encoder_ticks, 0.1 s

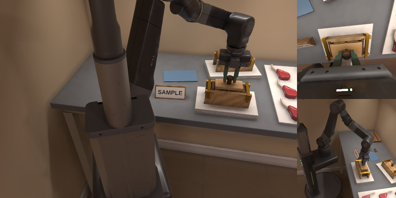R joints 62 30 84 0 65 -39, 229 -458 133, 0 0 -100, -40 -92 0, 26. Torso joints 457. Base. Camera -524 -8 704, 77 -12 -63, -18 -98 -4
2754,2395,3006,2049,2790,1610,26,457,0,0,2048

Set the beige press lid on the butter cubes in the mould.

2755,2397,3007,2049,2786,1609,0,457,0,0,2048
